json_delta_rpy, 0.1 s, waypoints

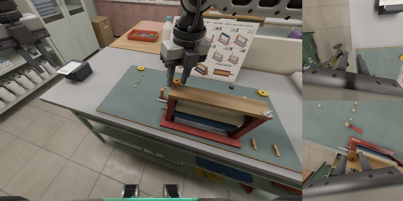R 391 -83 1080, 1 1 -100, 26 -96 -1, 37. L 420 330 1119, 0 0 -100, 82 -57 0, 26. Base. Head 0 50. Camera 117 0 1310, 64 0 -77, 0 -100 0

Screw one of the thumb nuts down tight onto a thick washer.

{"right": {"position": {"x": 0.5, "y": 0.0, "z": 0.1}, "rotation": {"roll": -0.5, "pitch": 0.0, "yaw": 16.8}}, "left": {"position": {"x": 0.5, "y": -0.2, "z": -1.2}, "rotation": {"roll": -0.3, "pitch": 0.0, "yaw": -0.2}}, "head": {"pan": -0.5, "tilt": 0.0}}
